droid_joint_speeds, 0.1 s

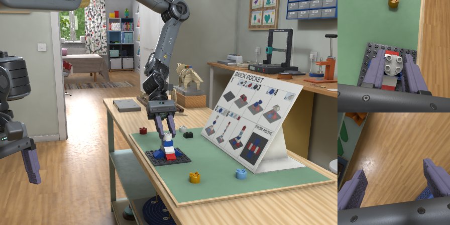R joints 20 -2 8 75 44 -92 116, 532 -311 933, 7 10 -99, 22 -97 -8, 94. L joints 40 62 -109 105 25 -23 -117, 393 249 896, 65 -32 -69, -44 -90 0, 30. Torso joints 611. Base. Camera 1183 -525 1235, -69 68 -23, 70 71 0

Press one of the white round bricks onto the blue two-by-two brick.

[0.00, 0.00, 0.00, 0.00, 0.00, 0.00, 0.00, 0.00, 0.00, 0.00, 0.00, 0.00, 0.00, 0.00, 0.00, 0.53, 0.000, 0.000, 0.000, 0.00]
